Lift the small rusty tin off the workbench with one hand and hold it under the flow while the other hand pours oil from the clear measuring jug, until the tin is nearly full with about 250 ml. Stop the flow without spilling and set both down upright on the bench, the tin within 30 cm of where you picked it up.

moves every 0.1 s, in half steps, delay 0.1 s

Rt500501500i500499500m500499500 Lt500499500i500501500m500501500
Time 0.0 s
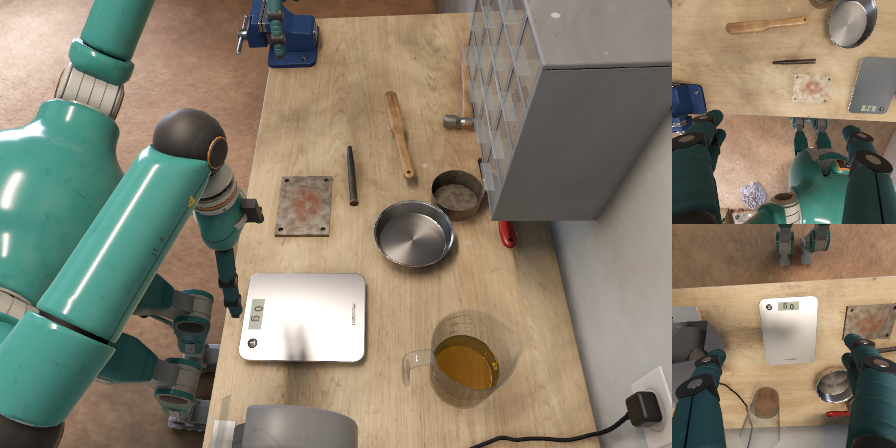C556 R453650338499600500506500600126t500425646i512574647m488574647e418606273 L468619430501600500494500400126t500575645i512426647m488426647e416597470

R502502499498498499500t500503501i500498501m500498501 L502502499t500495500i500505500m500505500
R506504500498494499500t500511504i500492503m500492503 L505506497499500498500
R513506501493488498500t500503501i500497501m500497501 L513512493501498496500i500503500m500503500
R521510501488482495500t500510503i500492502m500492502 L518518491502496493500t500493502i500505501m500505501
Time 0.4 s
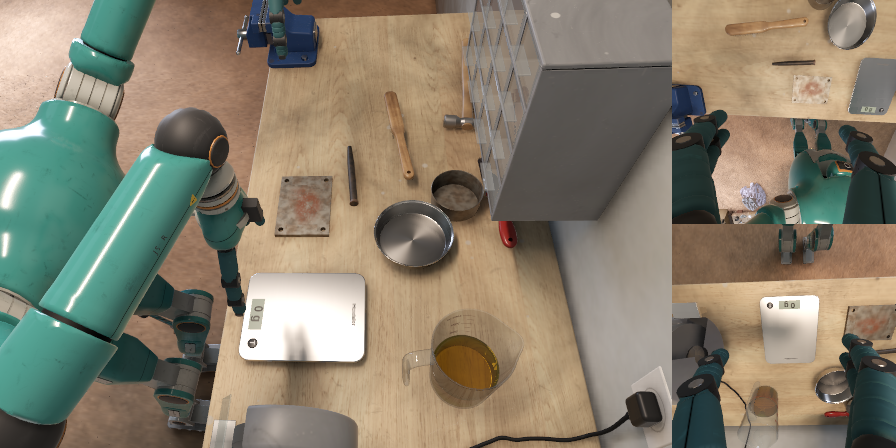C556 R454651338500600499503501600122t500431648i512570648m488570648e418606273 L469620429502600500495500400123t500571646i512431647m488431647e416597470

R527514501486474493500t500515503i500488503m500488503 L524522488502496493500t500499500i500501500m500501500
R530518503483470492500t500496498i500503498m500503498 L527526487502496491500t500494502i500505502m500505502
R532520502481468492500t500498499i500502499m500502499 L531530484504496491500t500502500i500499500m500499500
R533520502480468493500t500488496i500509497m500509497 L531530484503496489500t500502499i500499499m500499499
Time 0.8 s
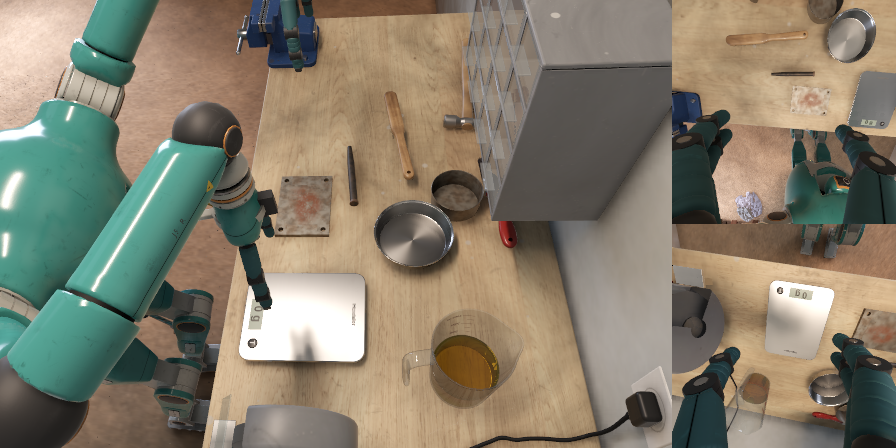C556 R460654338507599488483513598110t500437649i512564649m488564649e422607277 L475625427508600502498502400115t500566647i512434648m488434648e418598469

R533518500480468493500 L531530484501496489500
R533518500480470495500e513498526 L529530484501494489500
R533520502478470495500i500501499m500501499 L529530484501496489500
R533520502476470496500t500499499 L531530484501496489500
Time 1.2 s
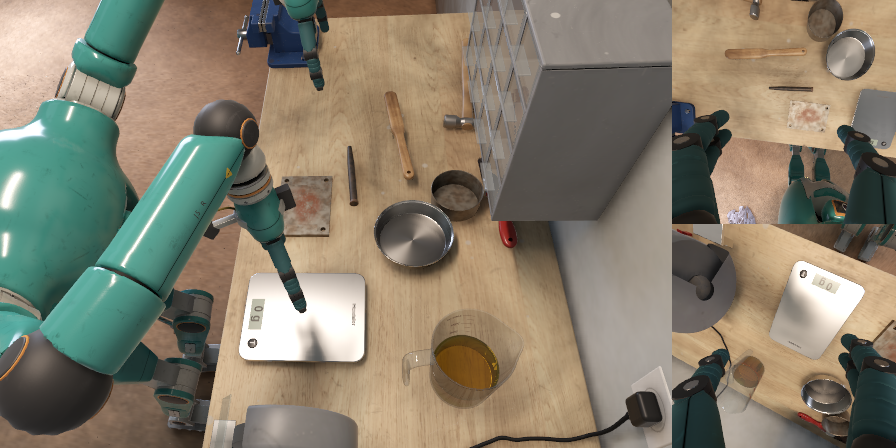C556 R468659337515596475462528588125t500429646i512570647m488570647e426608283 L481632423515599504502504400119t500569646i512432647m488432647e420600468

R532520502477470498500 L531530484501496489500
R533520502477470500500 L530530482503494489500
R533520500475470500500 L531530484503494489500
R533520500475470500500 L531530484501496489500e519516495
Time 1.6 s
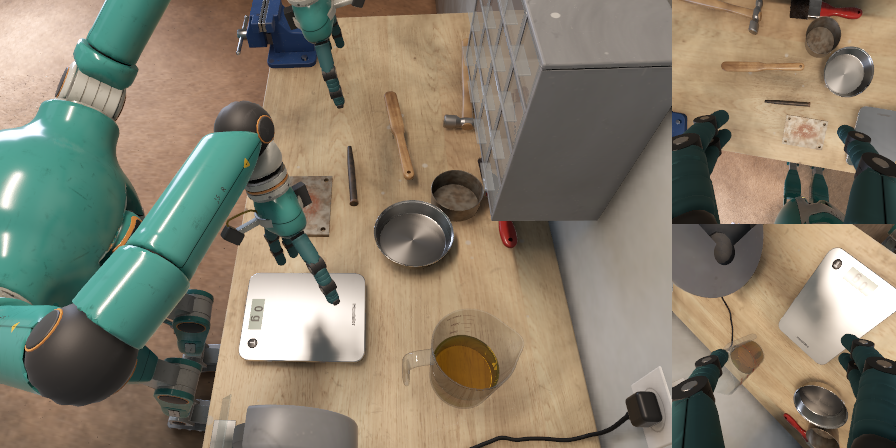C556 R475663337523590463443543571125t500428645i512570647m488570647e430609289 L488639419522597507506506400120t500569646i512432646m488432646e423601466

R533520502475472500500 L529530484501496489500
R534520503474472503500 L529530484501496489500
R533520502472474503500 L528530482501496489500
R531518500472474503500 L528530482501496487500
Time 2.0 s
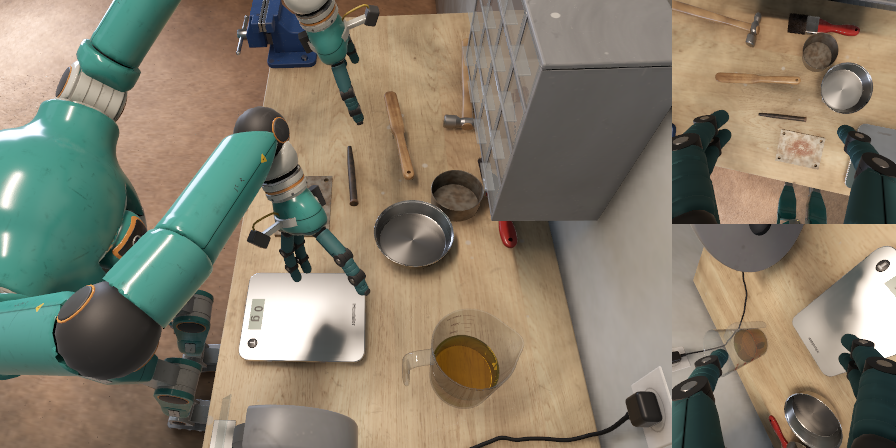C556 R483667337530582452430553547125t500428645i512570647m488570647e434611296 L495645416530595509509506401120t500569646i512432646m488432646e427604464

R531518500472474505500 L528532482501494487500
R533520502472476505500e509506533 L529530484501494489500
R533522502472476505500 L531530484501496489500
R533520502471476508500 L530530482501496487500
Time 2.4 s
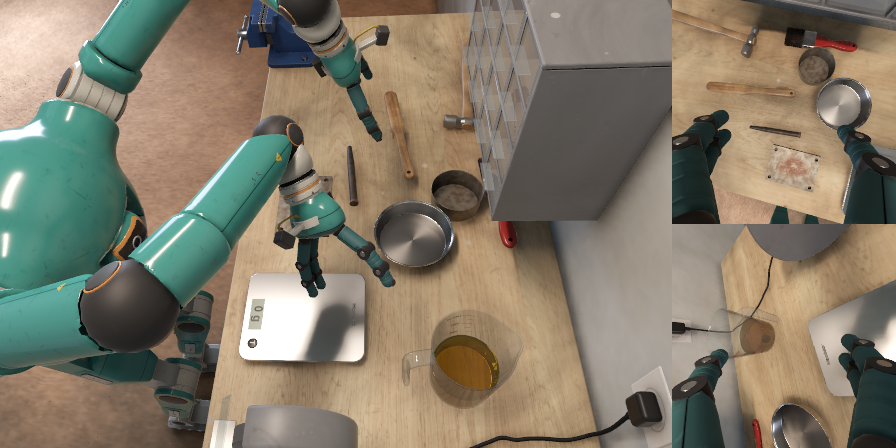C556 R491672337538571441420558518125t500428645i512570647m488570647e437614305 L503653411538592511514506401120t500569646i512432646m488432646e431606461

R533520500469478508500 L528530482501496487500
R533520500469480508500 L528532482501496487500
R533520502470480510500 L528532482501496487500
R533520502470480510500 L528530482501496487500e513504478
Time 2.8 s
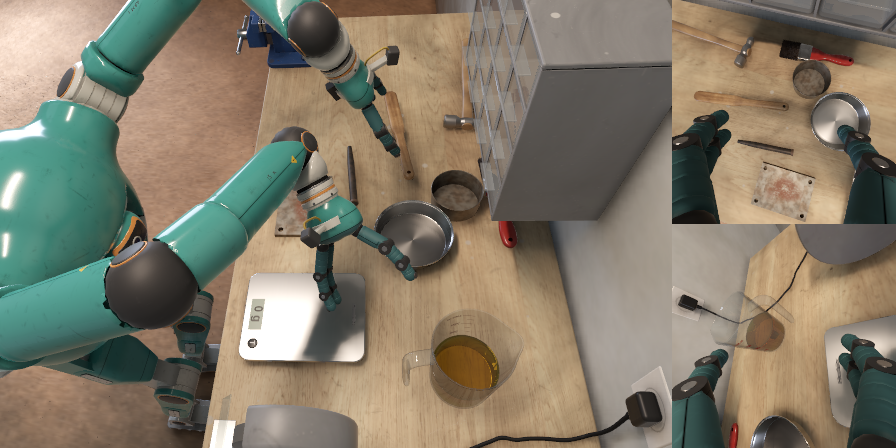C556 R497675337543561433416554495125t500428645i512570647m488570647e439617311 L508658408545588513517506402120t500569646i512432646m488432646e433608458

R532520502470482510500 L528530482501496489500
R531520500468482512500 L528530482501494487500
R533520500468484512500 L526532483501494487500
R533520500468484511500 L526532481501496487500
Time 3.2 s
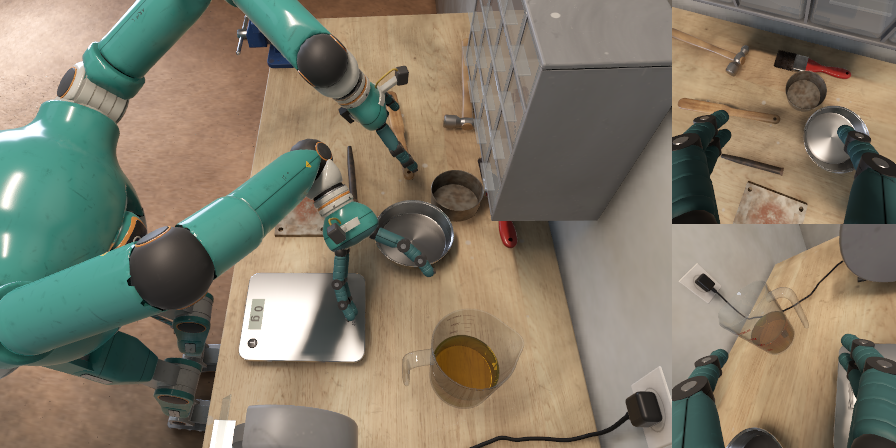C556 R505679337548548427414542471125t500428645i512570647m488570647e441622318 L515665404552584516522505403120t500569646i512432646m488432646e436609453

R533522502466486513500 L528532480501496487500
R533522502466488513500 L528532480501496487500
R533520502466488513500 L528530482498496486500
R533520500467488515500 L528532482498496486500
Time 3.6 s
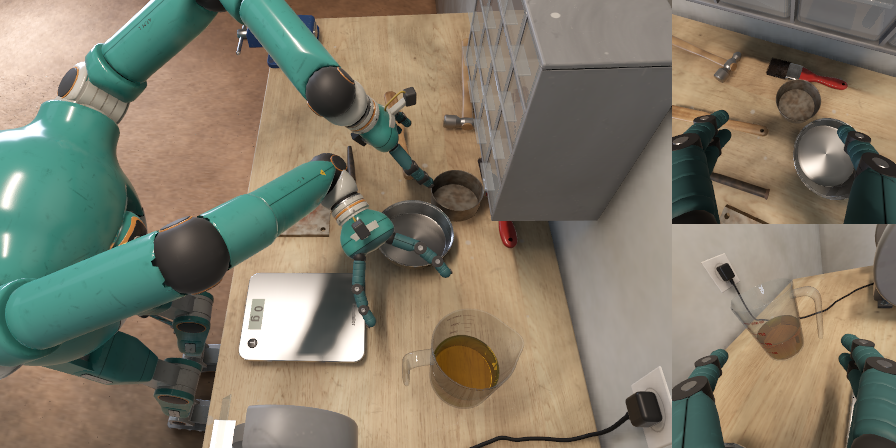C556 R513684337552532421414521453125t500428645i512570647m488570647e443632329 L522673400560578518525502403120t500569646i512432646m488432646e441613447

R531518500469490514500 L526530483501496487500
R527518499472492511500 L523526484501498489500
R520514499479494508500 L515520488500498492500
R515510500485496506500 L511512493500498494500
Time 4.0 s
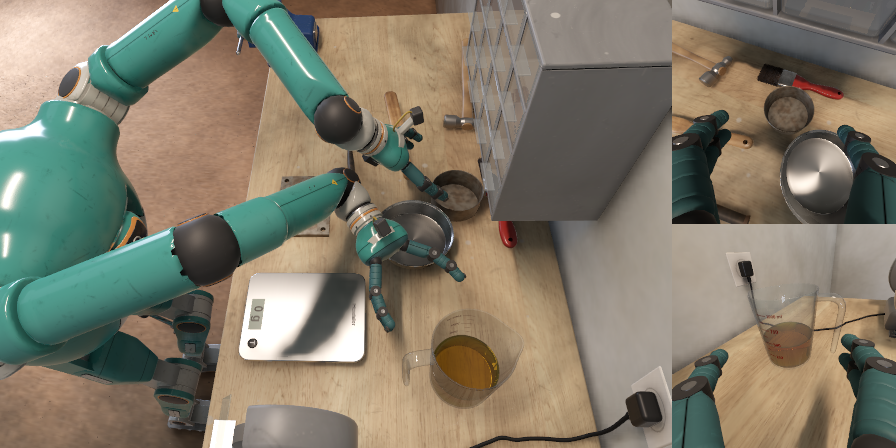C556 R519687337554521419416504446125t500428645i512570647m488570647e444638334 L526678396565573519528501404120t500569646i512432646m488432646e443616443

L505506495
L501504498
R500500500500500500500
hold
hold
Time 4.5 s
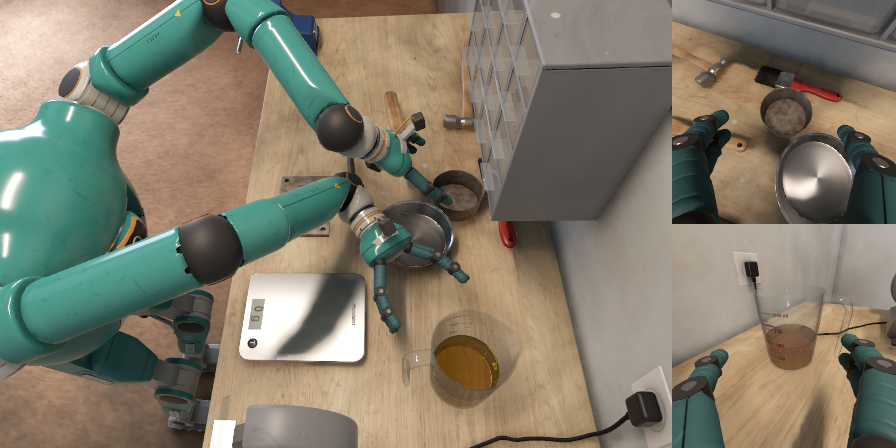C556 R520688337554518418417500445125t500428645i512570647m488570647e444641336 L527679396567572520528500404120t500569646i512432646m488432646e444618441

R503502495500498500500e499494504 L504502499499498498500
R505504488e498492494 L508508500499496498500
R511508480500496500500 L515520500501492496500
R517516469500494500500 L523530500502490493500
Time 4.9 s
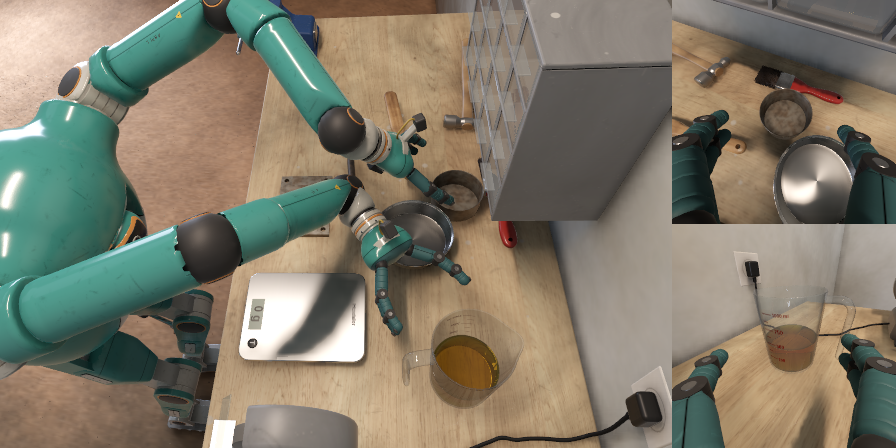C556 R521688336555518419417500444125t500428645i512570647m488570647e444640336 L529680396567571521530500405120t500569646i512432646m488432646e445618441

R524518458500494500500 L529538501502488493500
R525518452500496500500 L532546504502490493500
R526518450 L533550508503492495500
R524518450 L532548510
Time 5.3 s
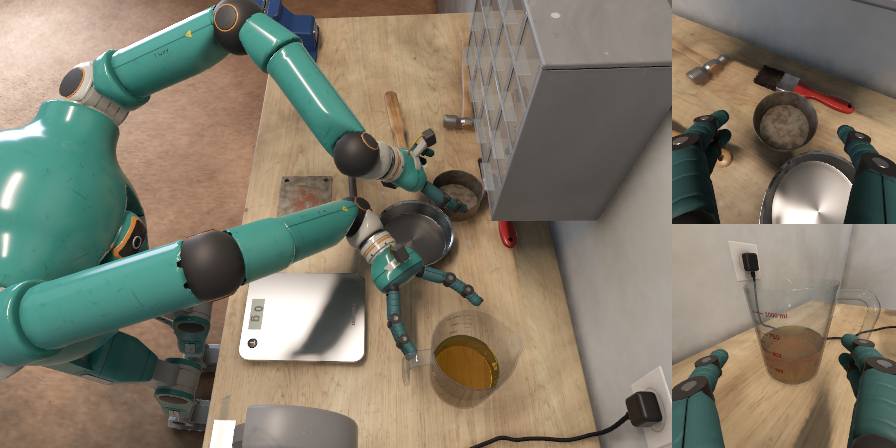C556 R526692326558518421419500441125t500428645i512570647m488570647e445641330 L535689396568568528538500407120t500569646i512432646m488432646e448625435

R523516453500502500500e507520471 L527544509e511530487
R520514458e507524471 L523540510e510526491
R516512465500502500500 L519534509e506522492
R513508472500502500500 L514528507e506520492
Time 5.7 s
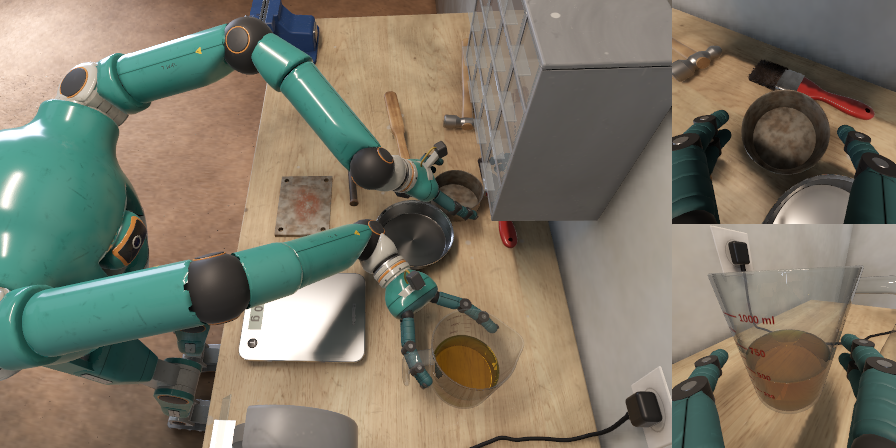C556 R531696317557518420419500442125t500428645i512570647m488570647e447645323 L541698399568567529539500408120t500569646i512432646m488432646e451632431

R509506481 L509520504
R505500488 L507508502
R500506494 L502506501
L502502501
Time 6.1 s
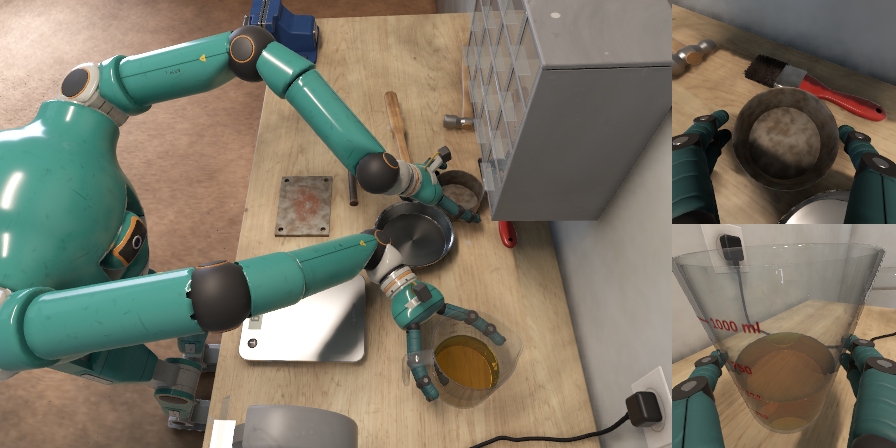C556 R532697313557518420418500442125t500428645i512570647m488570647e447647321 L543702399568567529539500408120t500569646i512432646m488432646e452635430

hold
L500500500
Rt500501500 Lt500499500i500501500m500501500
Rt500506500i500495500m500495500 Lt500490500i500510500m500510500
Lt500487500i500513500m500513500
Li500512500m500512500
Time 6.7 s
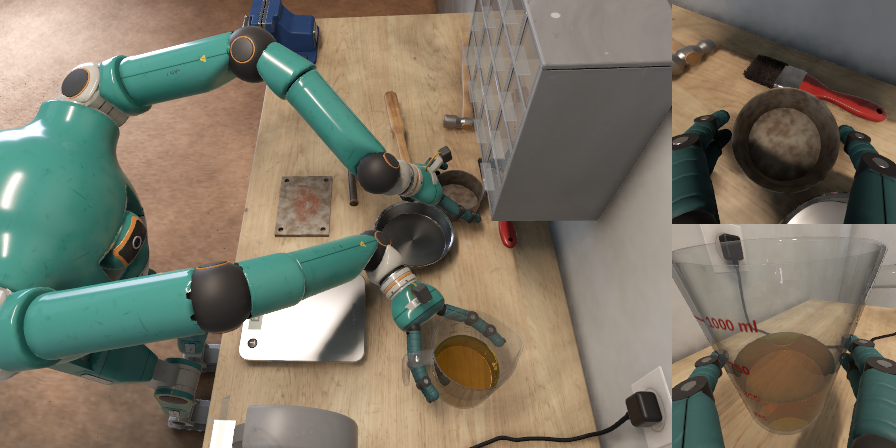C556 R532697313557518420418500442119t500431645i512568647m488568647e448647321 L543702399568567529539500408110t500564646i512437647m488437647e452636430

Rt500503500i500496500m500496500 Lt500494500i500505500m500505500
Ri500496500m500496500 Lt500496500i500504500m500504500
Rt500502500i500496500m500496500 Lt500501501i500505501m500506501
Rt500503500i500496500m500496500 Lt500490502i500514501m500514501
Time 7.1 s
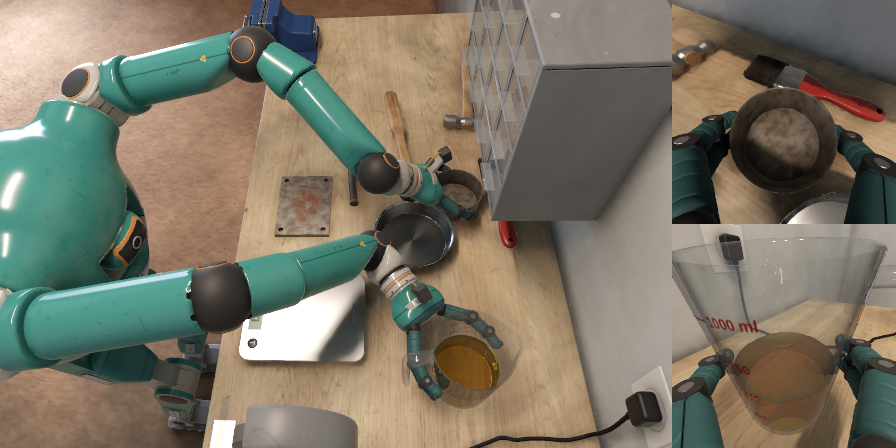C556 R532697313557518420418500442111t500435646i512563647m488563647e448647321 L543702399568567529539500408095t500557646i512445646m488444646e452636430

Rt500503500i500496500m500496500 Lt500478501i500521500m500522500
Rt500504500i500496500m500496500 Lt500475501m500519500
Rt500498500i500501500m500496500 Lt500473499i500521499m500521499
Rt500506502i500496501 Lt500477499i500519499m500519499
Rt500517502i500487501m500488501 Lt500479500i500517499m500518499
Rt500529501i500478501m500481501 Lt500482501i500515500m500516500
Rt500530500i500477501m500478501 Lt500485501i500513500m500514500
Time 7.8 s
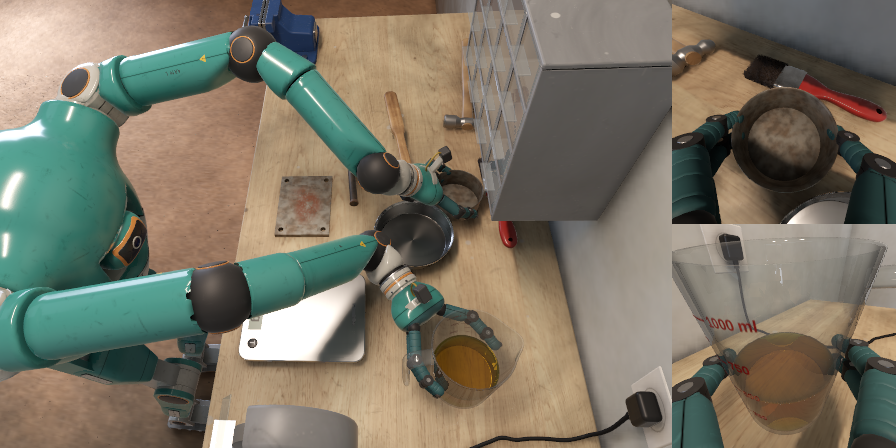C556 R532697313557518420418500442103t500439646i512559647m488558647e448647321 L543702399568567529539500408092t500558646i512448647m488448647e452636430

R500496500t500531500i500476501m500476501 L500496500t500488501i500511500m500512500
R500492500 L500488500t500490501i500509500m500510500
R500482500t500530499 L500474500t500491501i500508500m500509500
R500472500 L498462501t500492501i500507500m500508500
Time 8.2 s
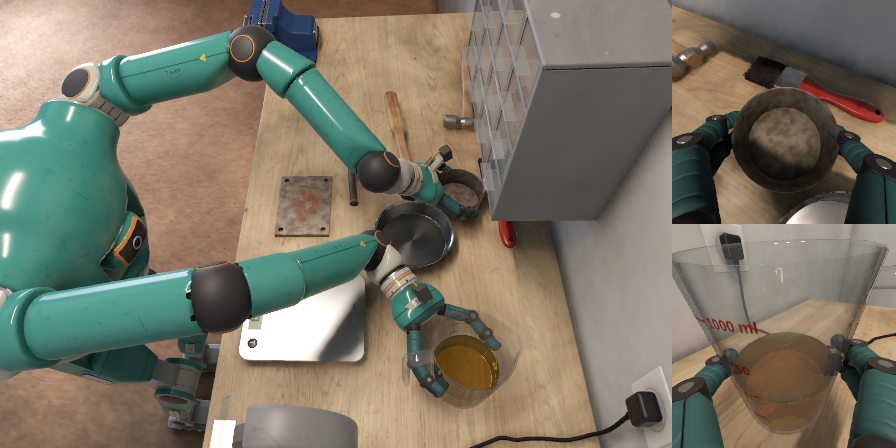C556 R532697313557519420418500442102t500439646i512559647m488558647e447647321 L543701399568567529539500408093t500559646i512448647m488448647e452635430

R499466502499498498500 L496454499m500507500
R500466506499494498500 L493452498500502500500t500492501i500506500
R501470510500488500500 L490452494500504500500
R500478515500482500500 L486460493500506500500
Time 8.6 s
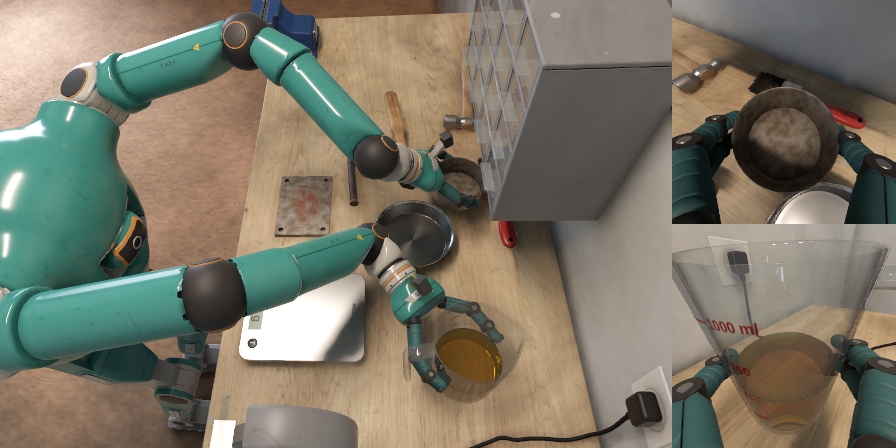C556 R533690314560518422420500439102t500440646i512559647m488558647e447642320 L542691399569567528538500407094t500559646i512448647m488447646e450630432

R501488520500476500500 L479468489500508500500
R502496524500470500500 L474478488500510500500
R503502526500466500500 L472484489500510500500
R500502525500464500500e496482460 L470488487500510500500
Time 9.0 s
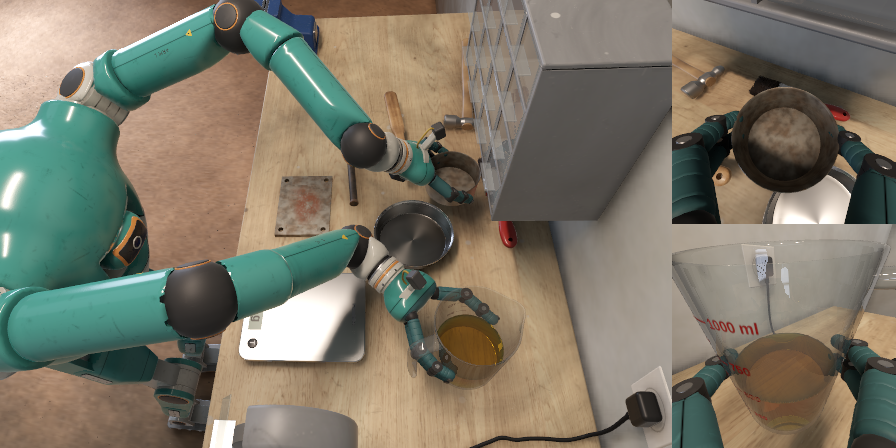C556 R534689318574518435434500425102t500440646i512559647m488558647e446635315 L538685397570567524532500405094t500559646i512448647m488447646e448624435

R500502525500464500500e495486456 L469488485500510500500
R498500525500464500500 L469490485500512500500
R498498525498464501500e491486459 L472488487498512501500
R496498524498462501500e492496446 L470490487499512502500
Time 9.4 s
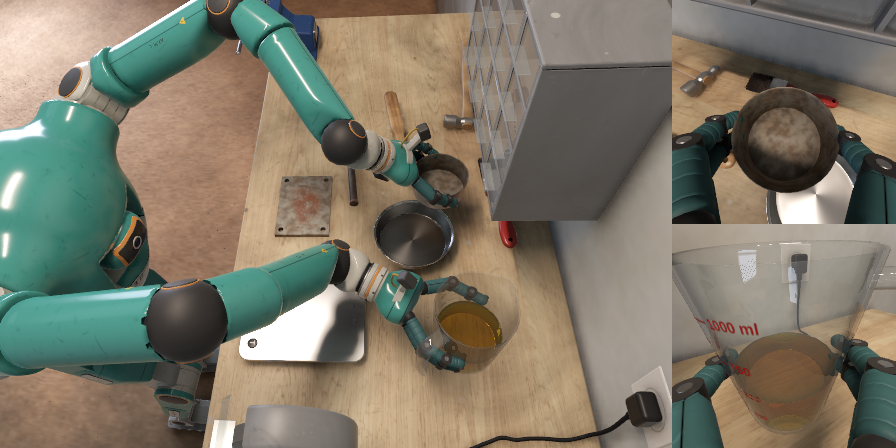C556 R534689325589518457457500410102t500440646i512559647m488558647e444631306 L531682393572567518524500403094t500559646i512448647m488447646e446620439

R495494522498464501500e488494445 L472488487501510502500
R495492520497464503500e487486458 L471488485500510500500
R495492520493464504500e485480465 L470490487500510500500
R495482520491464504500 L472486487500512500500
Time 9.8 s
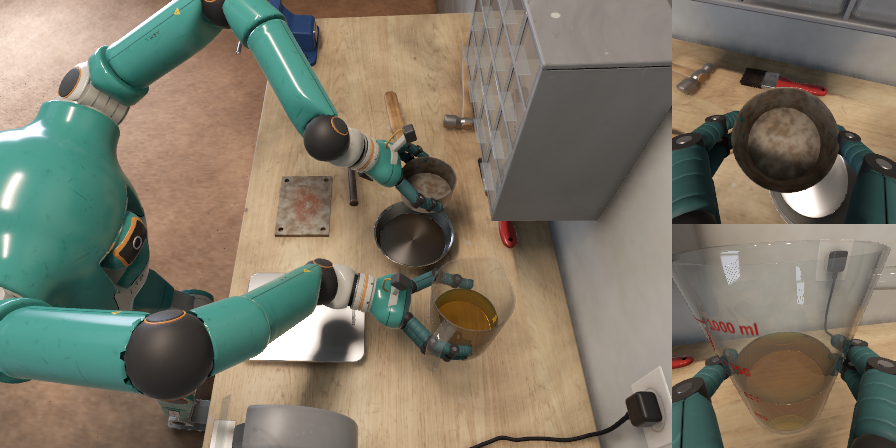C556 R533688330597519485486496401102t500440646i512559647m488558647e441628294 L524680390573567511515500401094t500559646i512448647m488447646e443616443

R491488519489466507500 L472492487500512500500
R492484517489466505500 L472488487500510500500
R490484517487466505500 L472490487500510500500
R490482515486466504500 L472490487500510500500
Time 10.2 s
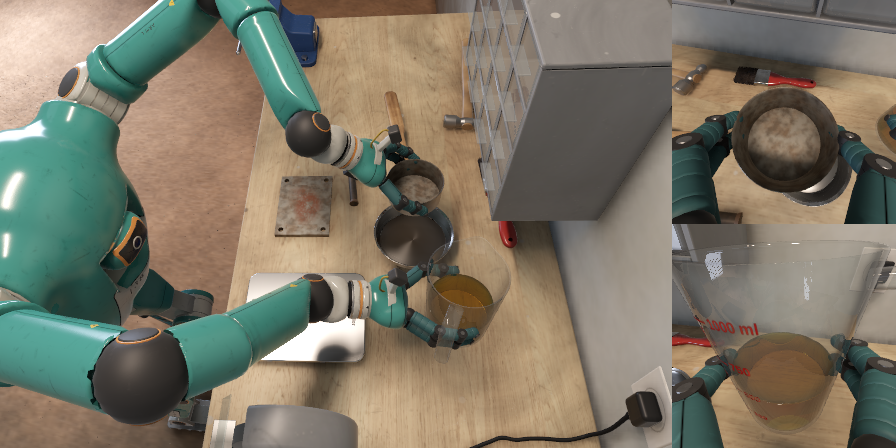C556 R532686335597523509512487402102t500440646i512559647m488558647e437623287 L518678387574567505506500400094t500559646i512448647m488447646e441613446

R490478515486466504500 L472488487500510500500e489484507
R489480513485468504500 L474488486500510500500e489484507
R487476514484468502500 L474490488501510502500e490488509
R487478514484468502500 L474492488501510502500e491492513
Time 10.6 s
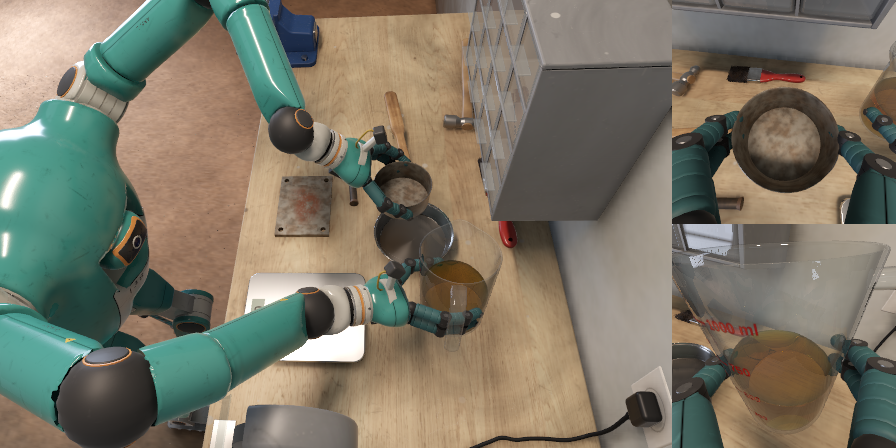C556 R530682338592527527533478408102t500439646i512559647m488557647e433620282 L513676384574567500500500400094t500559646i512448647m488447646e439611448

R487474512484468500500 L474490488498510501500e490490511
R487470512483468498500 L474488486500510500500
R485472512481468497500 L472490487500510500500
R485470512482468496500 L474490488500510500500
